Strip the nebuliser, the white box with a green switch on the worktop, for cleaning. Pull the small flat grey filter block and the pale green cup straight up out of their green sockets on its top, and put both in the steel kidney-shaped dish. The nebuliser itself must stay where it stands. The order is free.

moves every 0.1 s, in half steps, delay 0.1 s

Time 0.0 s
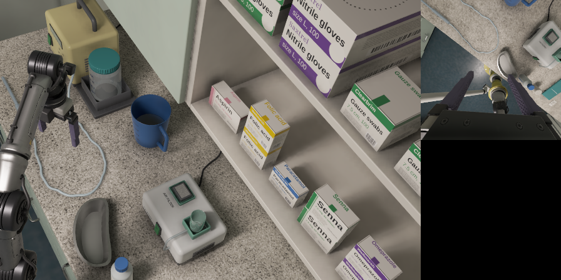C554 R439757432500600501591501459080e429720363

hold
R508506500502512498500
R522514500503532495500
R538524497507554495500
R549532499511570492500
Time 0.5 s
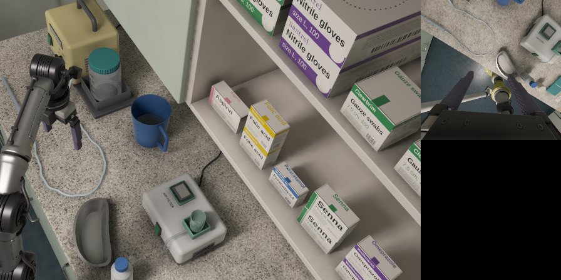C554 R443759432502600503583500445080e429720362

R555536498513578491500
R557536497513580491500
R557536497515580493500
R555536498519580494500
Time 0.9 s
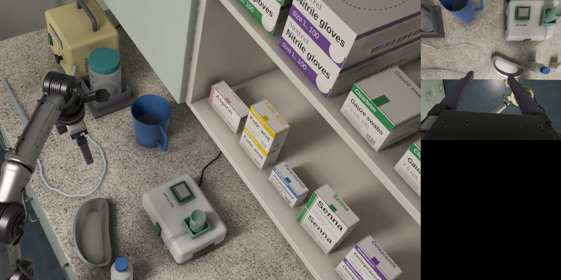C554 R456768431513599509531505405080e429719356

R555536498522578496500
R557536497522578496495
R555536498524578497500
R555536498526578499496
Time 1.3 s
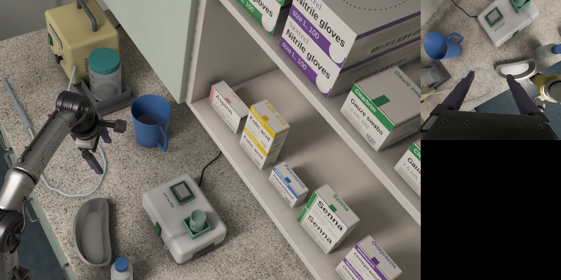C554 R467775431521597515480519404075e429719353

R555534498529578501500
R557534497531576500500
R557534497533576502500
R555536498533574504495
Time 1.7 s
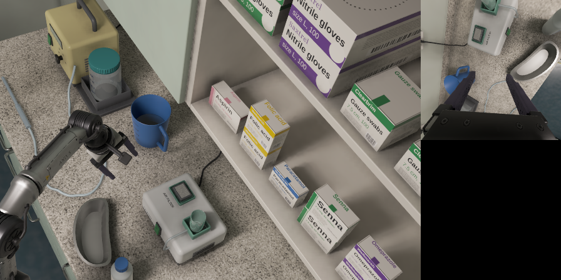C554 R479783430531593521431537437072e429719351

R555536498536574505500
R555534498538572507497
R555534498540572507500
R555534498540570509500
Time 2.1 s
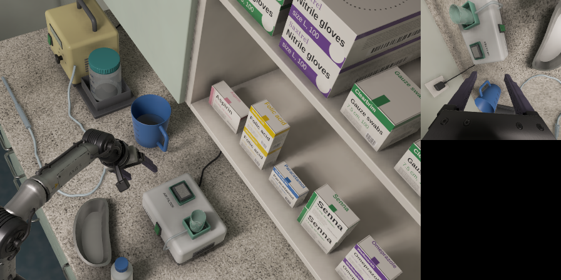C554 R492791430540588526410542495064e430720352

R555536498543570510500
R557534497545568510500
R555534498545566512500
R553534498547566511500
